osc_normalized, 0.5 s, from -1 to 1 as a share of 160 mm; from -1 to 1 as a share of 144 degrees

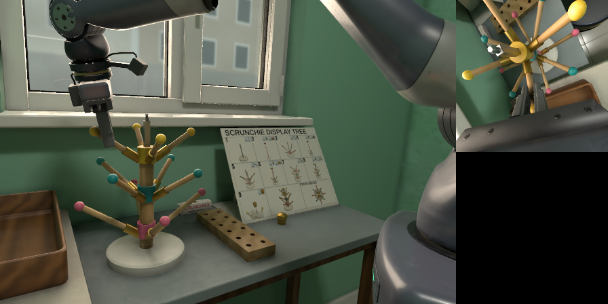R 672 89 266, 4 -28 -96, -74 63 -21, 10. Camera 178 498 357, 47 -87 -17, -87 -48 5

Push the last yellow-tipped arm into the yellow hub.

[-0.001, -0.011, -0.007, -0.001, -0.001, -0.002, 1.00]
